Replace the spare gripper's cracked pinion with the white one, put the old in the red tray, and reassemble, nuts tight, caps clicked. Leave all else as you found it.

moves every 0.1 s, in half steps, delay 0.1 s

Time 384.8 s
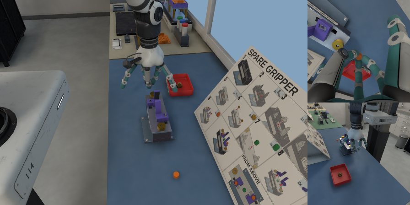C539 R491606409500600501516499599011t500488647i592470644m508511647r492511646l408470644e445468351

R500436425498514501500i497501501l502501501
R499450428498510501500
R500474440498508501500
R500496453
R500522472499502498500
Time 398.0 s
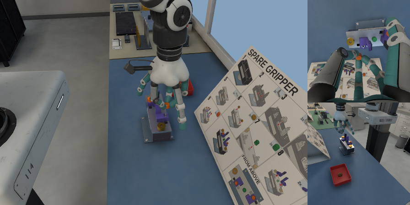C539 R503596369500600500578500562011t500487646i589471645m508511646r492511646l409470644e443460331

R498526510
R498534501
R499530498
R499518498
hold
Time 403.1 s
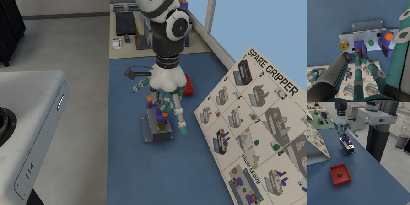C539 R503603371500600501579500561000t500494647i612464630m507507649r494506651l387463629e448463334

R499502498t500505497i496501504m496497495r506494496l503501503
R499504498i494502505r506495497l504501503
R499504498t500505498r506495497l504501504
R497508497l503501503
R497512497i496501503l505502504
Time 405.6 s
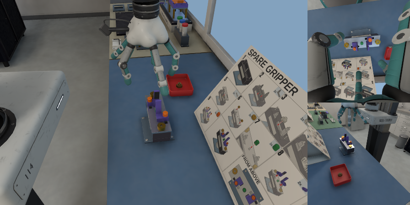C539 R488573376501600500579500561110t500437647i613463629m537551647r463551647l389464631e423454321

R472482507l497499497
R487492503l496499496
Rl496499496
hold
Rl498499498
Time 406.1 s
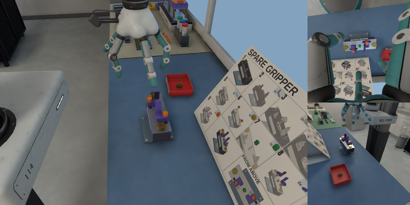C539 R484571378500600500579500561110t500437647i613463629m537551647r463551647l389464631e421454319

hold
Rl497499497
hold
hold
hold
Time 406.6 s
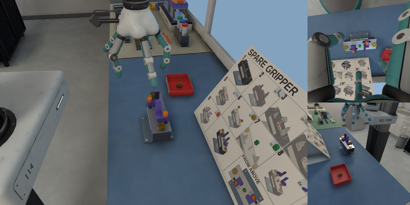C539 R484571378500600500579500561110t500437647i613463629m537551647r463551647l389464631e421454319

hold
hold
hold
hold
hold
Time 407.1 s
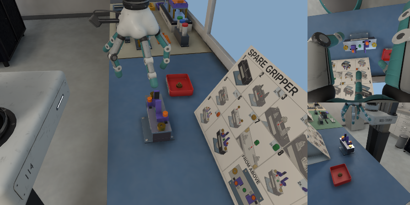C539 R484571378500600500579500561110t500437647i613463629m537551647r463551647l389464631e421454319

done
